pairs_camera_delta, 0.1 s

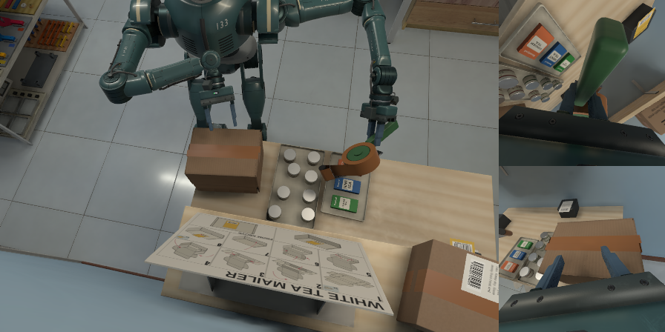R -88 -137 1103, 18 96 22, -98 19 -1, 70. L 412 -82 1092, -4 95 30, 41 29 -87, 22. Base. Camera 1228, -7 -36 -93

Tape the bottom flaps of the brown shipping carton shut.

R: position x=+0 y=+0 z=+0 | L: position x=+39 y=+5 z=+32 rotation rx=+5.0 ry=-14.1 rz=-6.1 grip=-22 | base forward=+0 left=+0 turn_left=+0.0
